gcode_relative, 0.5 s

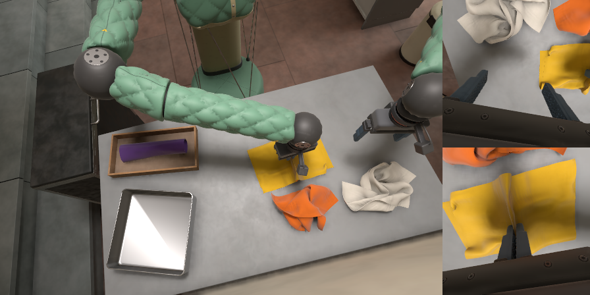R 812 90 54, 0 0 -100, 7 -100 0, 3. L 848 308 168, 0 0 -100, -25 -97 0, 96. Base. Camera 1028 -109 830, -36 -2 -93, 21 97 -10

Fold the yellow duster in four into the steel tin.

T1 G91 G1 X0.5 Y-0.1 Z5.0 A0.0 B0.0 C0.0 S5.5
